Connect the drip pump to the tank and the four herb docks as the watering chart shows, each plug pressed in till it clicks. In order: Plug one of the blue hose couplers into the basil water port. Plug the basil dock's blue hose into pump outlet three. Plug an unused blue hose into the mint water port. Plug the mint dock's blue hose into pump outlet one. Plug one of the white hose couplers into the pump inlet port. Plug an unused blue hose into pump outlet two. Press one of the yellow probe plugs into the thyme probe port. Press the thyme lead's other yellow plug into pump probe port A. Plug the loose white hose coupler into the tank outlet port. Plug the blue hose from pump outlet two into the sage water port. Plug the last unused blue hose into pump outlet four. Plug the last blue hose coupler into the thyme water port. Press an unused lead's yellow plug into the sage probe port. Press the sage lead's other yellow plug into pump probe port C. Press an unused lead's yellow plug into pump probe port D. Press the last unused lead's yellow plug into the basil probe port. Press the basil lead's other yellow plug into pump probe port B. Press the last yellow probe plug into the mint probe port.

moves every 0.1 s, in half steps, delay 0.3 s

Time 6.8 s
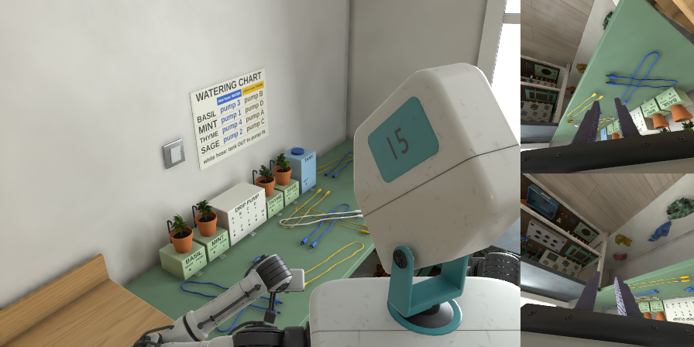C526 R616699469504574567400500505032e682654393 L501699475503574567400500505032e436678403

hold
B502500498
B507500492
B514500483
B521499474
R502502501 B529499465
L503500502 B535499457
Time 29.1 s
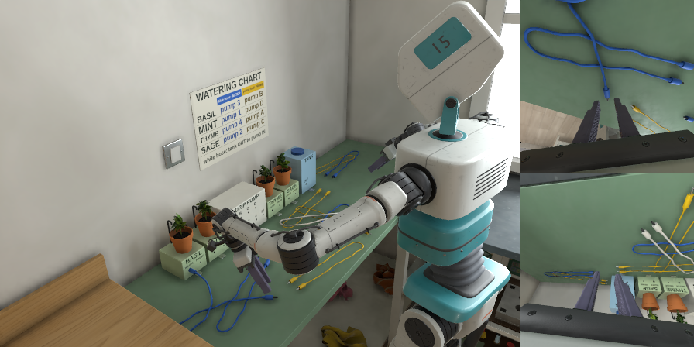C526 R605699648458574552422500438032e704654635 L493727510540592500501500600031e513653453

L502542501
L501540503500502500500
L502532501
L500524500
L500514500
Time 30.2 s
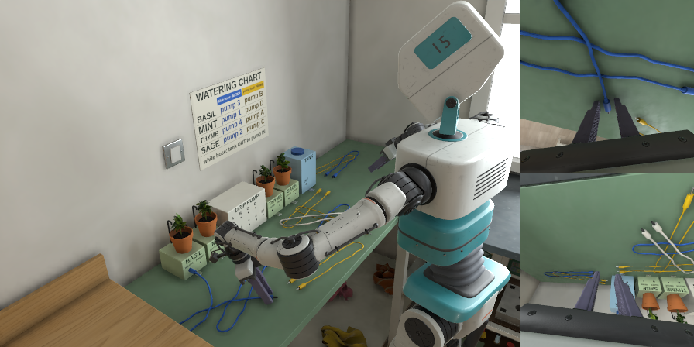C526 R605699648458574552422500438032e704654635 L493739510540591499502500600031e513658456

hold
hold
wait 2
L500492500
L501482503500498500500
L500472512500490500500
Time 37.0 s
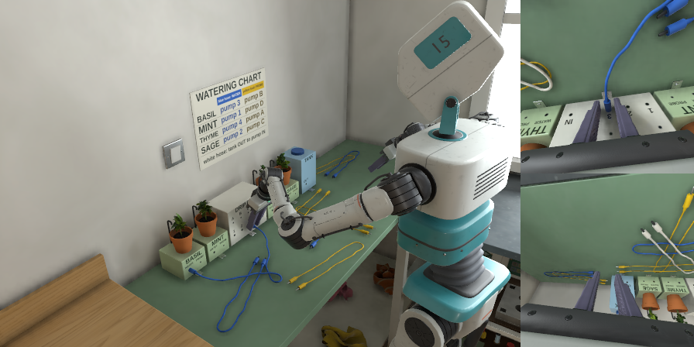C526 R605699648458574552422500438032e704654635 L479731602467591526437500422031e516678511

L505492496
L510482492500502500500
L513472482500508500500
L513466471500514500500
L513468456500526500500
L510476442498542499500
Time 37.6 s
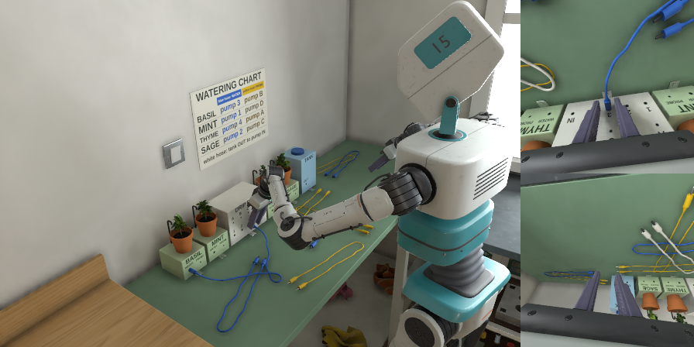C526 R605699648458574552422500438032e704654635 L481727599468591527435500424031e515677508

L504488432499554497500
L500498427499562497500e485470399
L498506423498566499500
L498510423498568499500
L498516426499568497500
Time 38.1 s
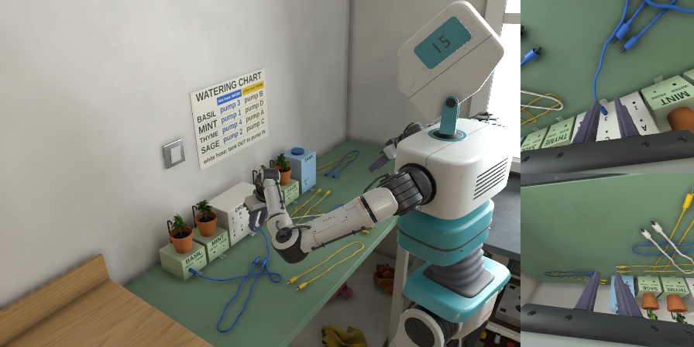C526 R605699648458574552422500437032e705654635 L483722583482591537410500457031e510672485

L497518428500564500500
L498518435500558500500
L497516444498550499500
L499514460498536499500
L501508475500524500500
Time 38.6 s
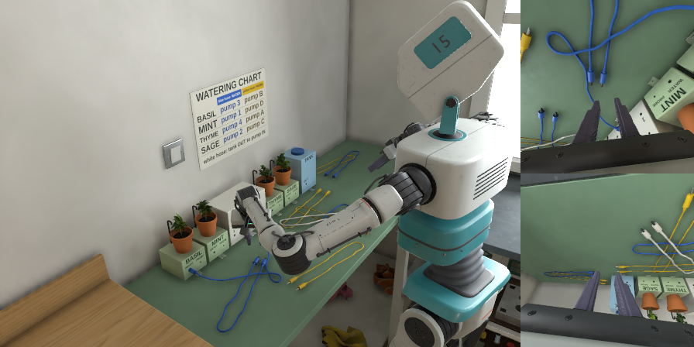C526 R605699648458574552422500438032e705654635 L483726563507591540402500517031e511666468

L500504488
hold
hold
hold
L500512500499502502489
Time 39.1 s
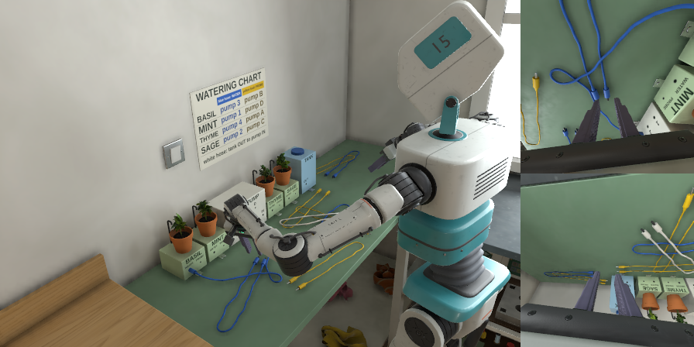C526 R605699648458574552422500438032e704654635 L483728556515591538407500536031e511665466

L497524501
L497530501
L499526502
L500516500500500500500
L500506500
L500510500
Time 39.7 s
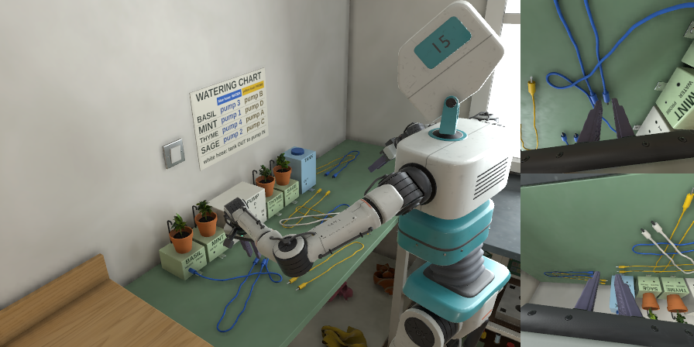C526 R605699648458574552422500438032e704654635 L482733557515591538407500537020e511667467

L500518500
L500522500
L500520500
L500512500
L500504500
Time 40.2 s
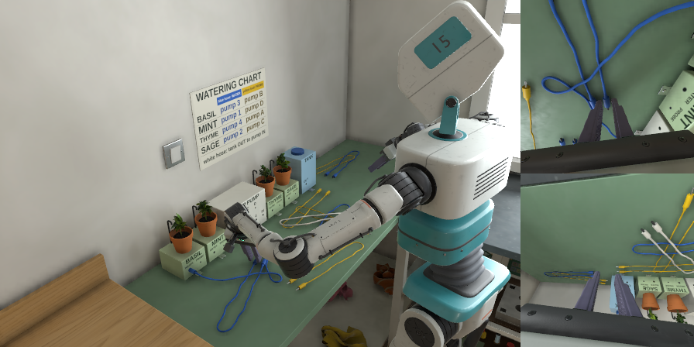C526 R605699648458574552422500438032e704654635 L482737557515591538407500537020e512669468

L500502500500500500480
hold
hold
hold
hold
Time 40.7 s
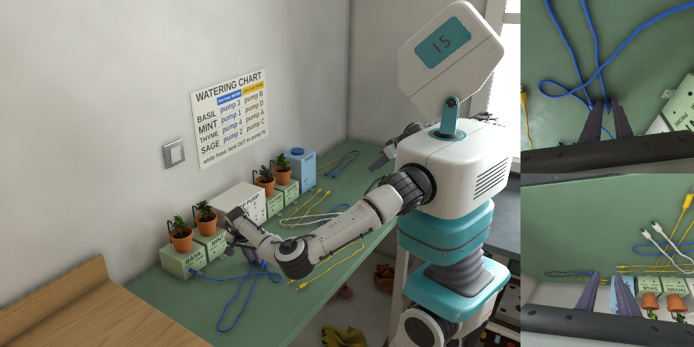C526 R605699648458574552422500438032e704654635 L482739557515591538407500537020e512669468

hold
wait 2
L498494499
L497484501500498500500
L493470500500488500500
L487466499500478500500
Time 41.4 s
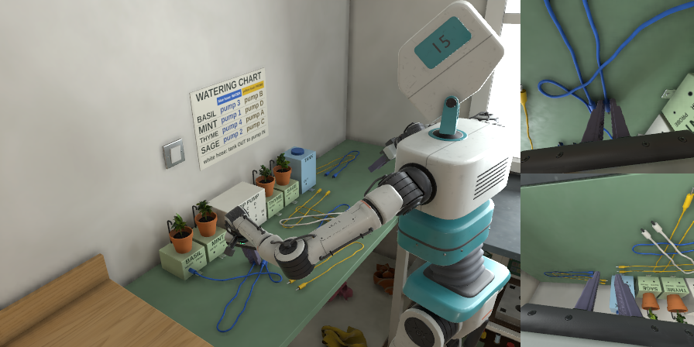C526 R605699648458574552422500438032e704654635 L482739557515591538407500537013e512669468

L477470500500466500500
L468476499500452500500
L463484499500442500500
L460490496500438500500
L460494496500436500500
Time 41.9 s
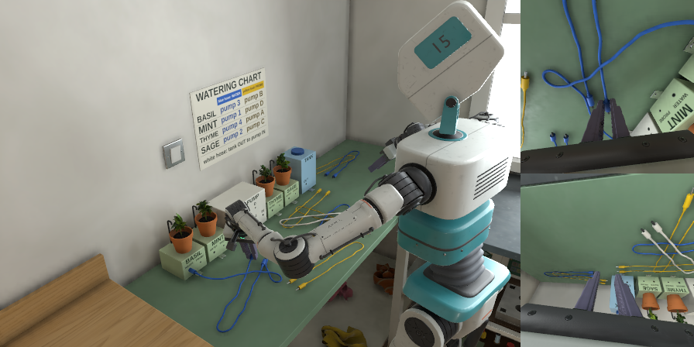C526 R605699648458574552422500438032e704654635 L478731556506591540401500516013e512665464

L458498495500434500500
L458500495500434500500
L459502498500436500500e496508518
L460506504500446500500
L457510509502456501500
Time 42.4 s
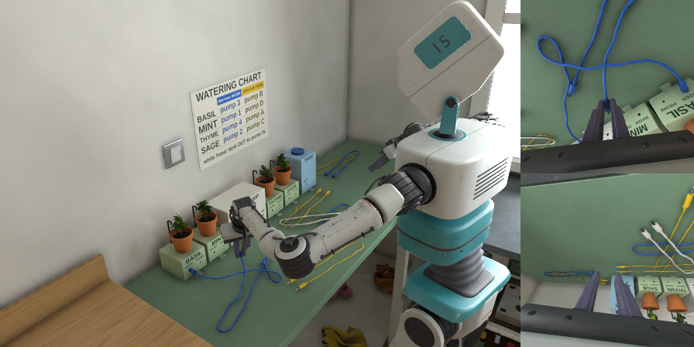C526 R605699648458574552422500438032e704654635 L468729555485592537407500462013e512664463

L461514514500470500500
L469514516499482502500
L479510515
L486508510
hold
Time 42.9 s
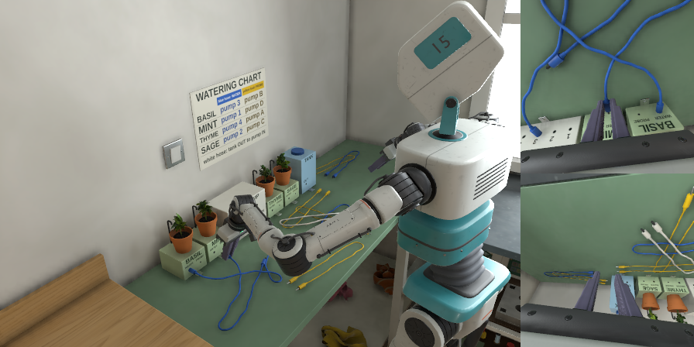C526 R605699648458574552422500438032e704654635 L456732557470592526436501424013e511670474

L499502502
hold
hold
hold
L495498504
L490498508
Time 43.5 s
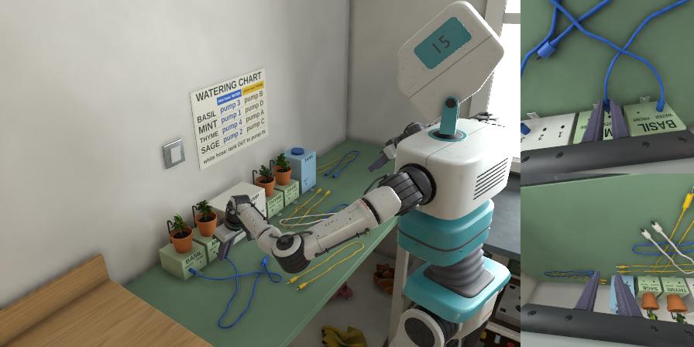C526 R605699648458574552422500438032e704654635 L453733559468591525437500422013e511671476

L486498510
L485498512
L485498512502498501500
L484498514
L481498516
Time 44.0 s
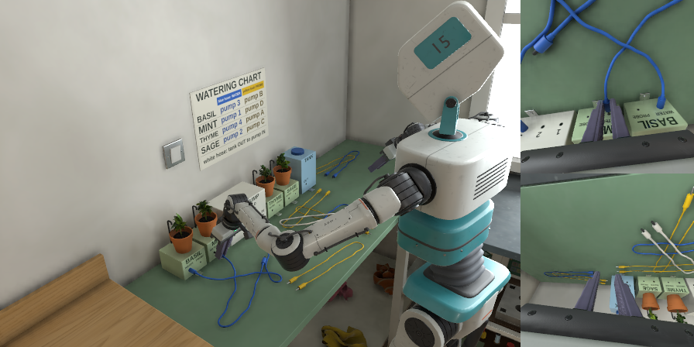C526 R605699648458574552422500438032e704654635 L451733561468591525437500422013e510671479

L481498516
L478498517
L477498519
L482496515504500505500
L484496514
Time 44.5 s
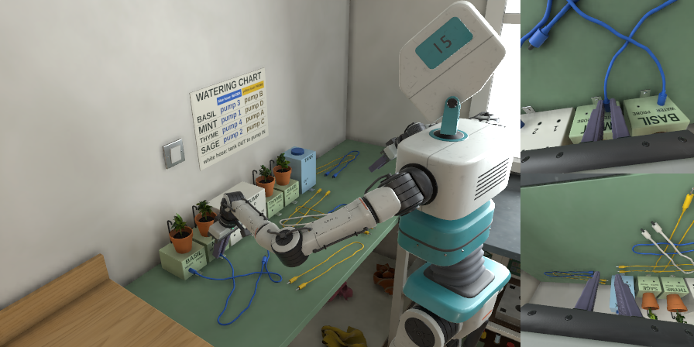C526 R605699648458574552422500438032e704654635 L448733563469592525438500422013e510671483

L494498506
L503498499
L504498498
hold
hold
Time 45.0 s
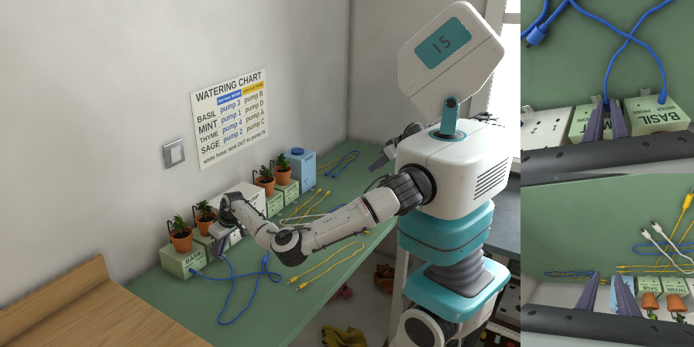C526 R605699648458574552422500438032e704654635 L448733563468591525438500422013e510672482

L504498498500500500518
hold
hold
L501498498
hold
hold
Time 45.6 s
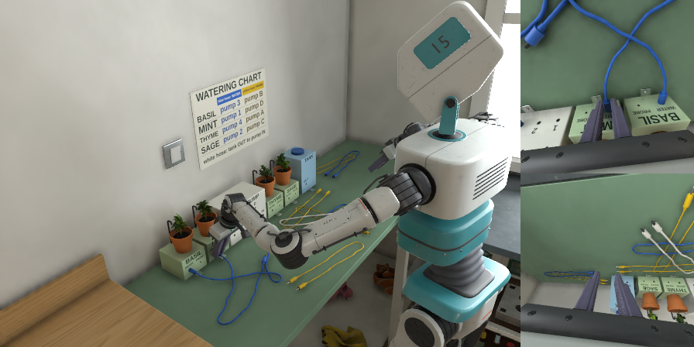C526 R605699648458574552422500438032e704654635 L449733563467591526437500422031e510672481

hold
L505490496
L510482492500502500500
L521472489498508499500
L536466487499516497500
L552468485501528498500
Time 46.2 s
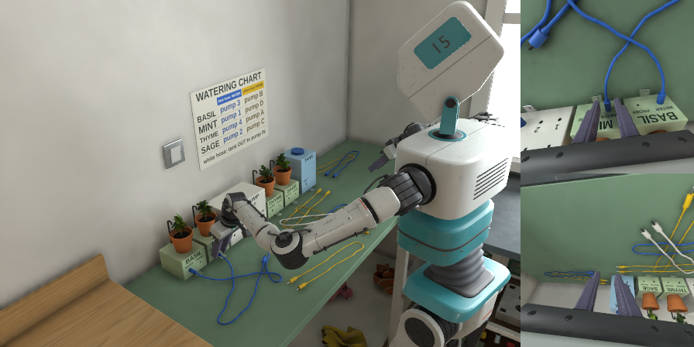C526 R605699648458574552422500438032e704654635 L449731562467591526437500422031e510671481

L564474488500542500500
L575486492500556500500
L583498495499566497500
L585508496499568497500
L582514497501568498500
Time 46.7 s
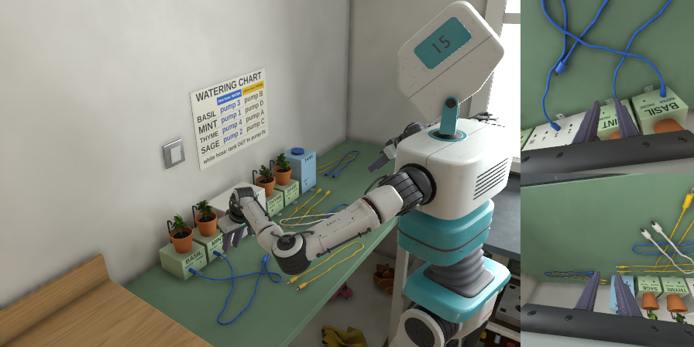C526 R605699648458574552422500438032e704654635 L465723559478591535415499447031e511665467

L576516495500562500500
L563514497498552499500
L544512497499536497500
L529508499501522498500
L513504498500510500500
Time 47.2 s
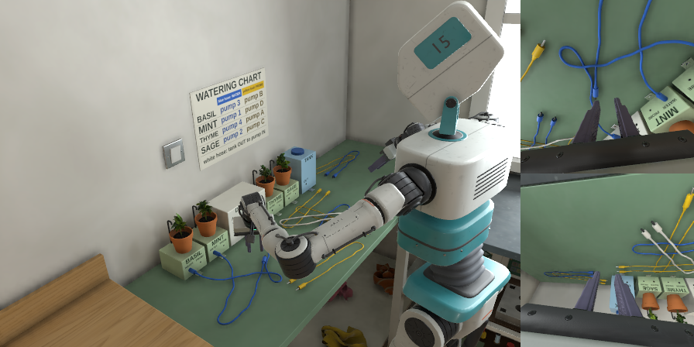C526 R605699648458574552422500438032e704654635 L486726557501591540400499504031e512662460

hold
L499500502
hold
hold
hold
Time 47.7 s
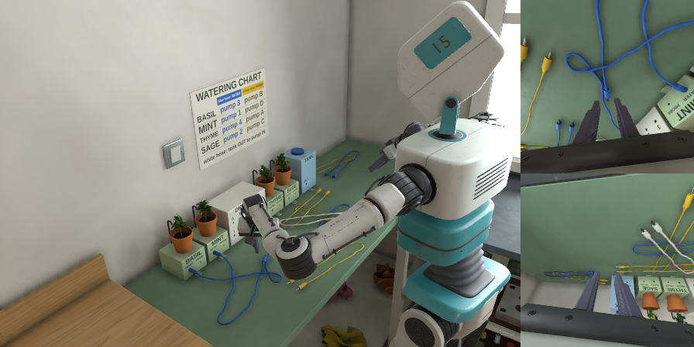C526 R605699648458574552422500438032e704654635 L490728557506591540401500514031e513662460

L500508500493502496500
L500516500485502491500e491516537
L498524499479502489500
L498528499479504489500
L500530500484504492500
L500528500
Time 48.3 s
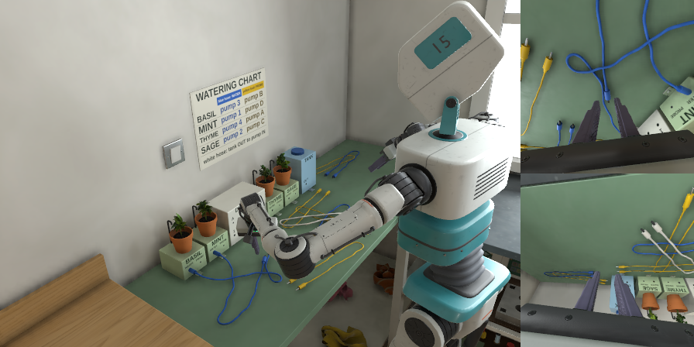C526 R605699648458574552422500438032e704654635 L490729557509593535401504515031e512664464

L500524500498500499500
L501520498
hold
hold
L499500502
